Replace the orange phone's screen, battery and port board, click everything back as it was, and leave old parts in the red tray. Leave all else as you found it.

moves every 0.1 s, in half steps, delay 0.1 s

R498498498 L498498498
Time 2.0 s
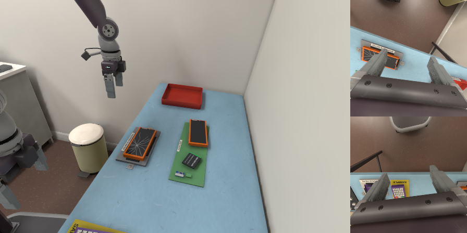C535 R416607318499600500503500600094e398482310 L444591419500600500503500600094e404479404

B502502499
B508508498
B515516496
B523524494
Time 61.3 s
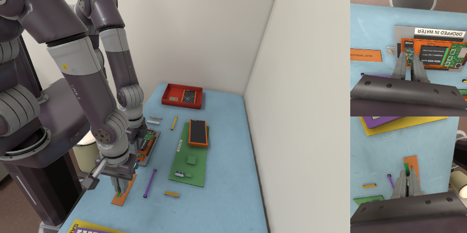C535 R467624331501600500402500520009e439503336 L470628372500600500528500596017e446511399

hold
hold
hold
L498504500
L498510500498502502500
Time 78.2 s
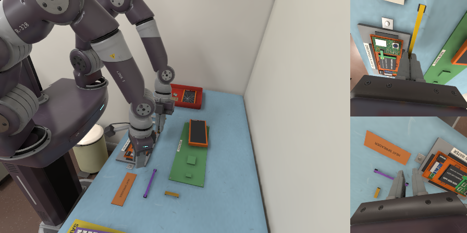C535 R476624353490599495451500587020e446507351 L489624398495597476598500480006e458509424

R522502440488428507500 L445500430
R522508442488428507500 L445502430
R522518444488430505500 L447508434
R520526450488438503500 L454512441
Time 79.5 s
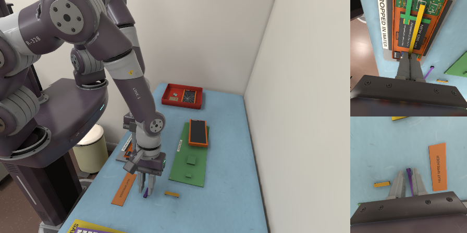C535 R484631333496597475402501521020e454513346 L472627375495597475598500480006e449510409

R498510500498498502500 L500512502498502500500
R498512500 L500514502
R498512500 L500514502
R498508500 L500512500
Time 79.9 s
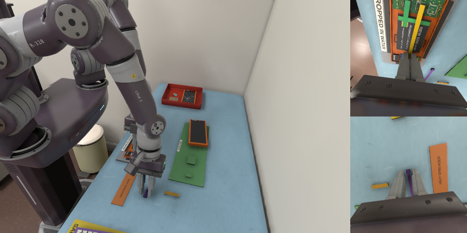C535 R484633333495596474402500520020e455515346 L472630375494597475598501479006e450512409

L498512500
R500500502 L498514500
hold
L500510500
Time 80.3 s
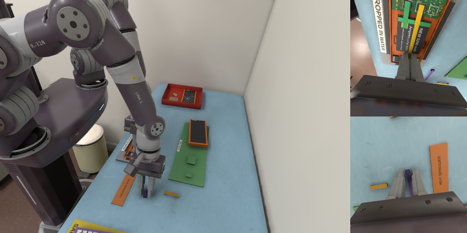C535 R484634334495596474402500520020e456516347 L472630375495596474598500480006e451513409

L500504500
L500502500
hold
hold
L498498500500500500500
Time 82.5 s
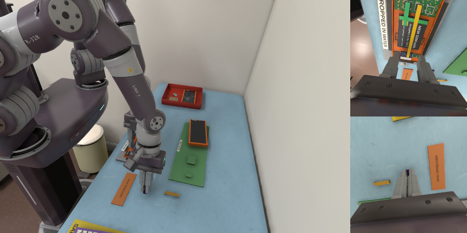C535 R484628335495597474402501520006e453512347 L472626377495597476598500479056e449509411

R480480588 L520492613516500497500
R477488598502500500500 L523494627518500497500
R477498600 L521500627520498497500
R477506596 L521510621522498494500
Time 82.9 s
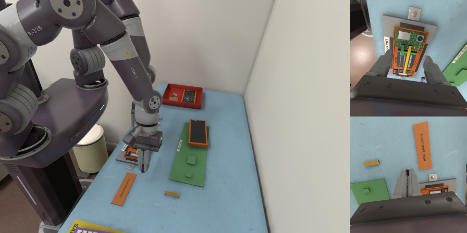C535 R480624352496596474402501520006e448509357 L477624399497599485598500479073e450505420

R479512592 L521520617522500494500
R483514571 L517528593516500497500
R488514549 L511534563512500497500
R494508525 L504524532
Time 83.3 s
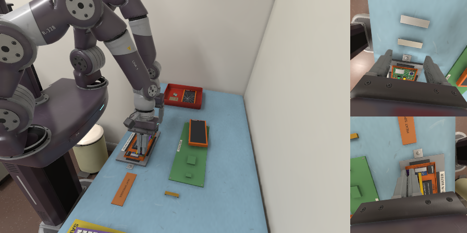C535 R476626370496596474402501520006e446511368 L481627422499600497598500480073e455506428

L499510510504500500500
hold
L498498500
hold
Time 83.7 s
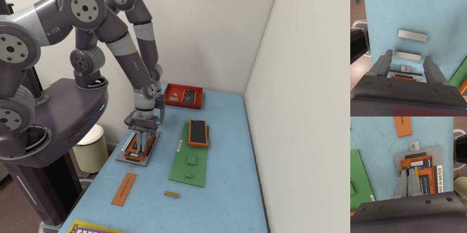C535 R476627373495597474402501520006e447512370 L481631426499600500598501480073e458508430

hold
hold
R498500498
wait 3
R498504500 L498504498
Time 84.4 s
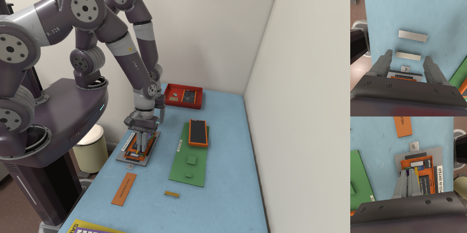C535 R476627373495597474402501520006e447512370 L481631426500600500598500480073e458508430

R498510498 L498512498
R498514498 L498514498
R498514500 L498514500
R498512500
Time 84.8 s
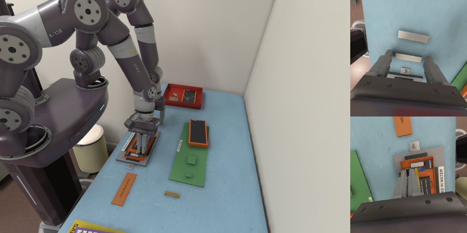C535 R475630373495597474402501520006e448514370 L481633426499600500598501480073e460509429

R498510500
R500512500
hold
R500506500
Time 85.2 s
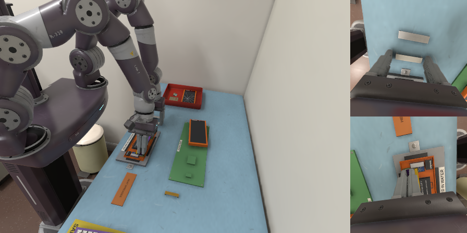C535 R475630373496596474402501520006e448515371 L481634426500600500598500480073e461510429

R500502500
R500500500
hold
hold
R500500500502502500510 L500498498500500500460
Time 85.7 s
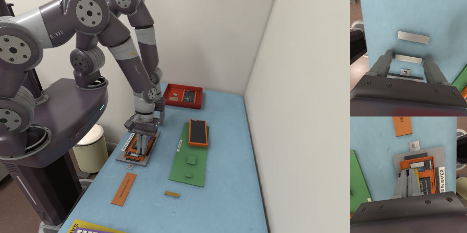C535 R475630373495596474402501520006e448515371 L481634426500600500598500480073e461510429

R500500500502502500504 L500500498500500500460
L498500500500500500460
L496500500500500498490
R500498498 L498490500500500500490
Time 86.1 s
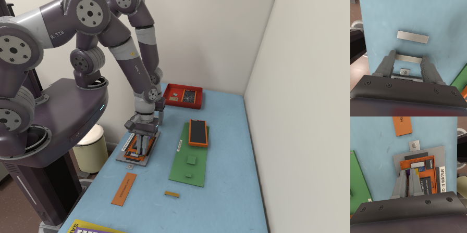C535 R476631373495597475402500521009e448515370 L482634426499600500598500480059e461510429

R500494494 L498472498500500500490
R497490490 L498468498
R495486484 L498480498
R495482480 L497488492
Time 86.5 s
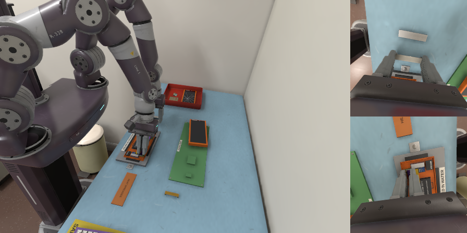C535 R476630372495597475402500521010e448514369 L481630426500600500598500480059e457507430

R494478476 L494484478
R502478472502500498540 L489478463
R518484467506498498540 L486474445
R541490453512500497540 L485480435
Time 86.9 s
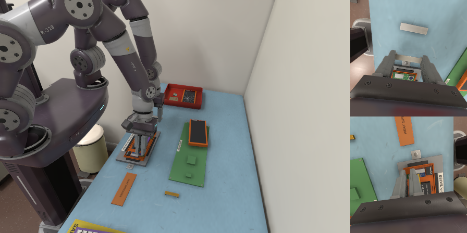C535 R475626368496597476402501521014e446510365 L480627422500600500598500480059e454505427

R560492438518500497512 L485490433
R571494427522500494500 L485496433
R573496423522500494500 L485498433
R571504423520500495500 L483500433
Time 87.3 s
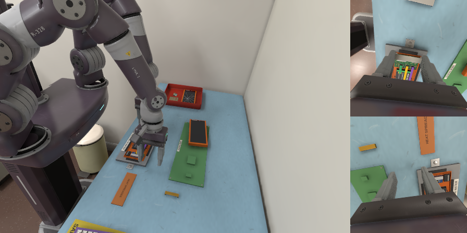C535 R487624355498599489402500521057e450509354 L478624408500600501598500480059e450504420

R569514425520498493500 L483502433
R560524438518498493500 L485506435
R545532455514500495500 L485512435
R526528474 L486516445
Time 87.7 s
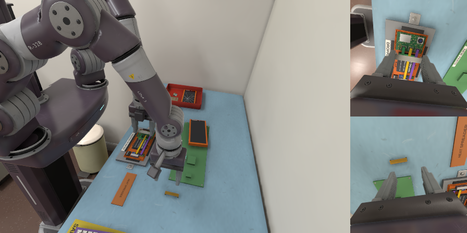C535 R502627340501600504402500520057e458515340 L475625394500600501598500480059e449505412

R509514491502500498500 L489514463
R500502500 L492510478
hold
hold
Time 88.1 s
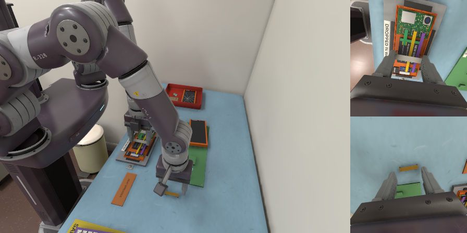C535 R505631336502600507402501520057e461519337 L473628385500600500598500480059e449508406

hold
hold
R498498502
R498498504
L500498502
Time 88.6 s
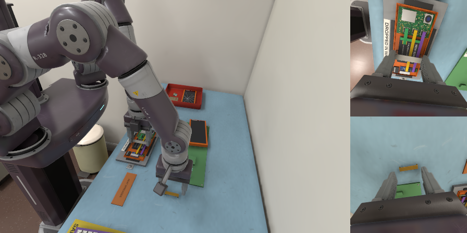C535 R505631336502600507402501520057e461519337 L473628385500600500598500480059e449508405

R498498502
hold
hold
R498504500 L496506500
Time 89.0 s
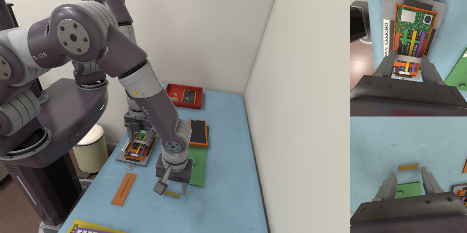C535 R505631337502600507402501520057e461519337 L473628385500600500598500480059e449508406

R496512498 L496512498
R496514498500502500500 L498514498
R498512500 L498514500
R500506502 L498514502
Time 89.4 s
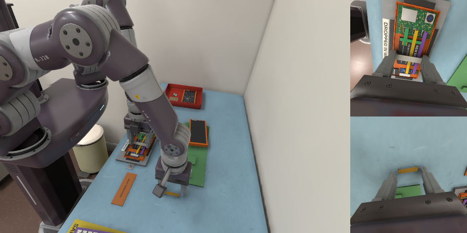C535 R505634336502600507402501521057e462520337 L473631385500600500598500480059e450510404

L500514502
L500514502
hold
R500500500 L498508502
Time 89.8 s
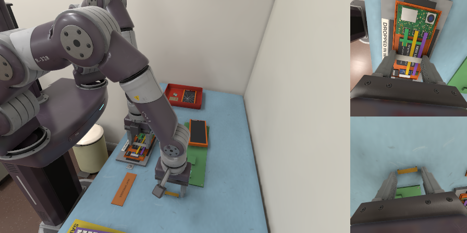C535 R505634337503600507402501521057e463521337 L473631385500600500598500480059e451511404

L498502502
hold
hold
hold
hold
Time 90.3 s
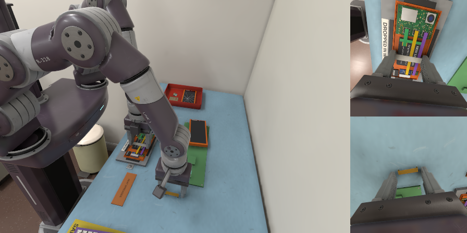C535 R505634337502600507402501521057e462521337 L473631385500600500598500480059e451511404

L498498500
hold
hold
hold
R498498500500500500460 L498498502500500500510
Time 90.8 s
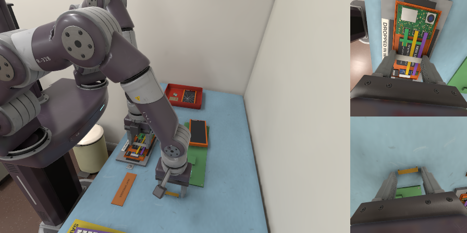C535 R505634337502600507402501521057e462521337 L473631385500600500598500480059e451511404

R498498500500500500460
R498498502500500500460
R498500502498500500490
R498492502498500500490 L500492500
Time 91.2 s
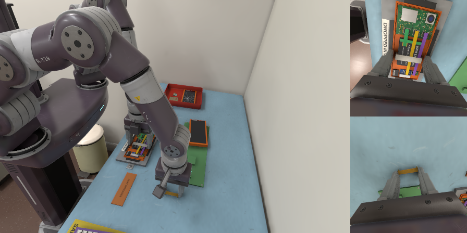C535 R505634337502600507402501521043e462521337 L473631385500600500598500480069e451510404

R498474500500500500490 L500476500
R494462506 L501466508500500500504
R482462521 L502474530
R467466539 L510484555
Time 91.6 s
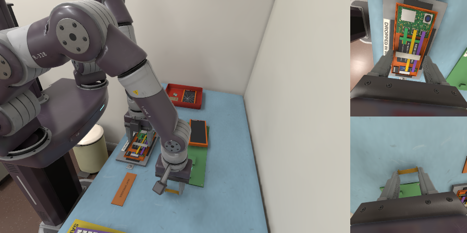C535 R505630337502600507402501521043e460518337 L473627385500600500598500480073e449508406

R452472558 L518488581
R441482570 L519492597
R437490575 L520496605
R435496575 L522498607
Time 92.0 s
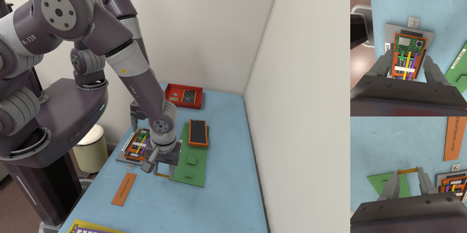C535 R495624348503600506402501521043e453510344 L476624401499600499598501480073e450504416

R437500575502498500500 L524498605
R437502573 L521504603
R439508573 L519514601
R447512564502500502500 L518526589
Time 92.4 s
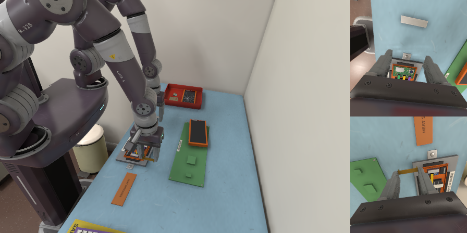C535 R482624364503600506402502521043e446507353 L481624423499600499598501480073e453504429

R459514547 L513532567
R472512530 L509530543
L503516518
R494500502 L498504504
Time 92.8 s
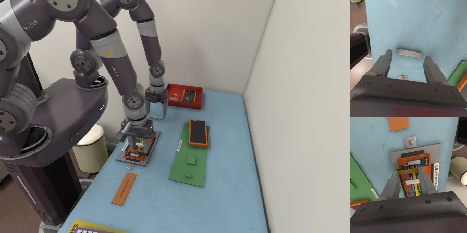C535 R473627374503600506402501520043e444507359 L484630438499600499598501480073e459508437

hold
hold
hold
hold
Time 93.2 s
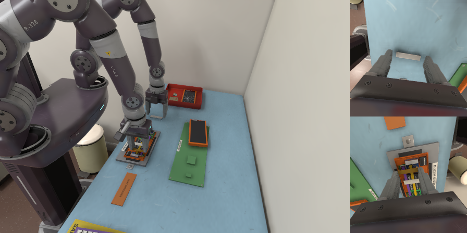C535 R473627375502600507402501521043e443507360 L484631438499600500598500480073e460509437

R500500498 L500498498
L498498496
hold
R498498498
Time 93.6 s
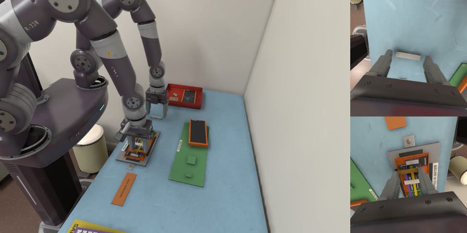C535 R473627375502600507402501521043e444507359 L484631438499600500598501480073e460509437

hold
hold
R498504500 L498504500
R496510500 L498510500
R496514498 L498514500
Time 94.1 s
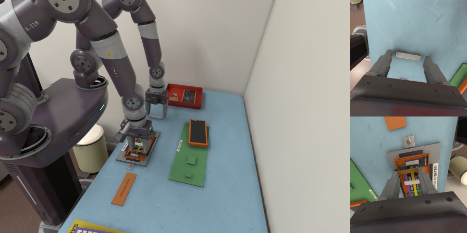C535 R473628374502600507402501521043e444507360 L484632438499600500598501480073e460509437

R498514498500500500500 L500512500
R498514500 L498508500
R498512500
R498512500
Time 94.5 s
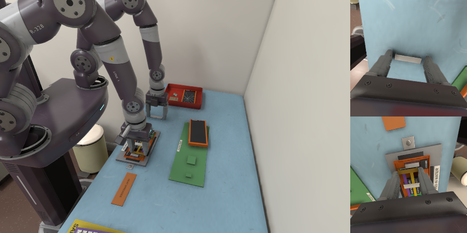C535 R473631374502600507402501520043e446509360 L484635438499600500598501480073e462511437

hold
R498508500
R498502498
R498500498 L500498498
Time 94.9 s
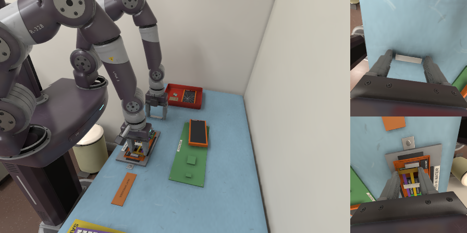C535 R473631374502600507402501520043e446510360 L484635438500600500598500480073e462511437

hold
hold
R498498500500500500510 L498498500500500498460
L498498500500500500460
L498498498500500500460
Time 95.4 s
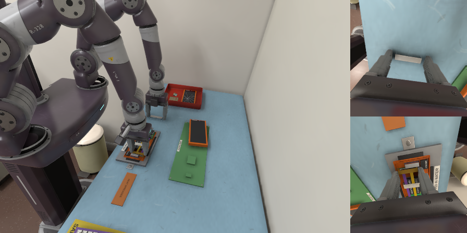C535 R473631374502600507402501521043e446510360 L484635438500600500598500480072e462511437

L498498498500500500490
R498498498 L498498500500500500490
R498484498 L498484500500500500490
R498466498500500500497 L498466498
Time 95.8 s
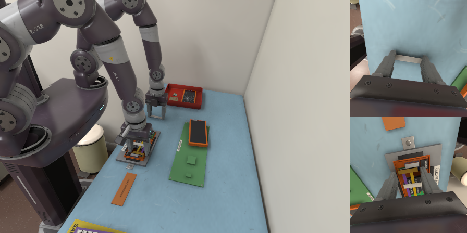C535 R473630374502600507402500521053e446509360 L484634438500600500598500480059e462511437

R495468486 L495460482
R494484470498500500500 L491462463
R492492448496500500500 L487470435
R489490431496500500500 L484476415500500500500
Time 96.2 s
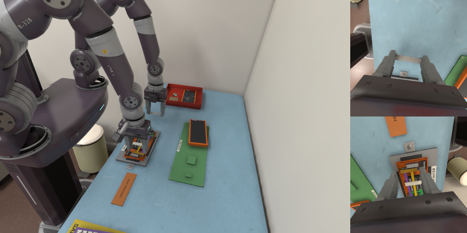C535 R472625370502600506402501521050e442506357 L483626433500600500598500480059e456506435

R486492423496500500500 L479486405
R486498423494500500500 L479494401
R487512425494500500500 L479504403
R489528429494500500500 L481514409
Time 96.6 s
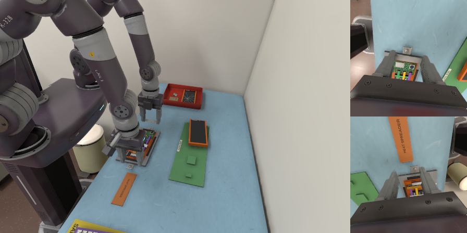C535 R470625354502600503402501520050e440503349 L480624413500600501598500480059e452504424

R490536441494500500500 L485518427
R493532458 L488518451
R494520478 L492512473
hold
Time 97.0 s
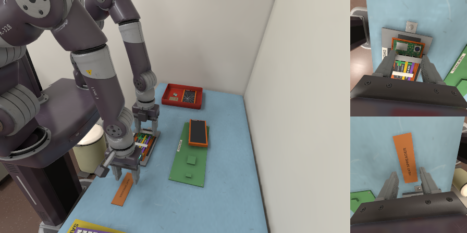C535 R468632343501600501402501520050e445507343 L477628399500600501598500480059e452507414

R498500500498500500500
hold
hold
R498506500 L500504500
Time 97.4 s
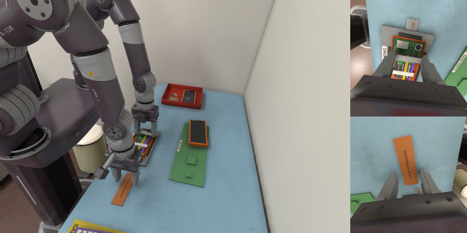C535 R468632343501600500402501520050e446508343 L477628398500600500598500480059e452507413

R496512502498500500500 L498510500
R498514502 L498514500
R498514500 L498514500
R498508500 L498512500
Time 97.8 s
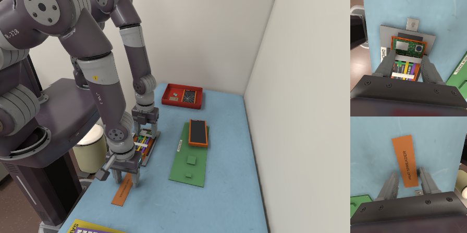C535 R468635343501600500402501520050e448510343 L477631398500600500598500480059e453509412

L498512500
L500512498
hold
L500508500
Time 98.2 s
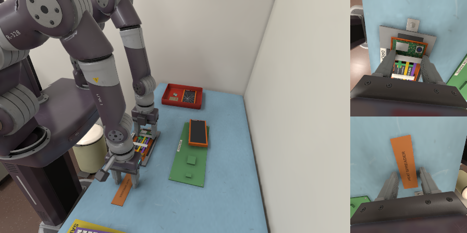C535 R468635343501600500402501520050e449511343 L477631399500600501598500480059e454510412

L500502500
L500500500
hold
hold
R498500500500500500460 L500500498500500500510
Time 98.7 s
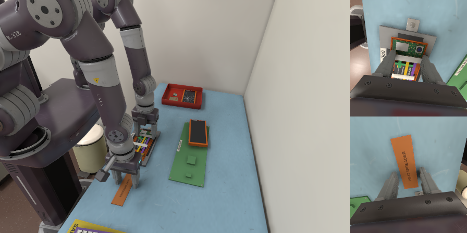C535 R468635343501600500402501520050e449511343 L477631399500600500598500480059e454509412

R498500500500500500460
R500498500500500500461 L498500500
hold
R498490500 L498488502
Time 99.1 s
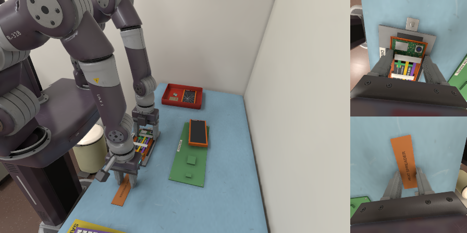C535 R468635343500600500402500521035e449511343 L477631398500600500598500480069e454510412

R498472500 L498470502
R499460510 L510464503500498500525
R500458528 L532472506
R506464552 L559484510500496500500
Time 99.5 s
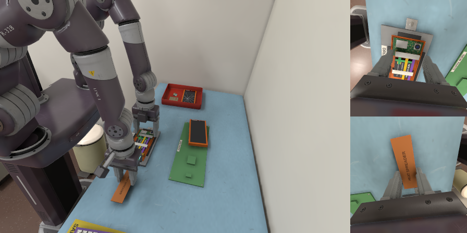C535 R468631343501600500402501521035e445507343 L478627399500600500598500480077e452507414

R511472575 L585490516500494500500
R512480589502500500500 L604494519500494498500
R511490593 L608496518500494498500
R511496593 L608498518500492498500
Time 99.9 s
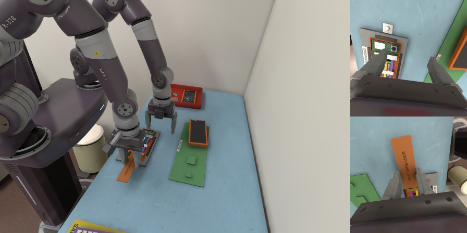C535 R470624358501600499402501521035e441504352 L495624401499600500599501484094e459509417

R511500591 L606498518500492498500
R509504590 L606502518502494498500
R510508587 L601508517502494498500
R509512576 L587514514500494498500
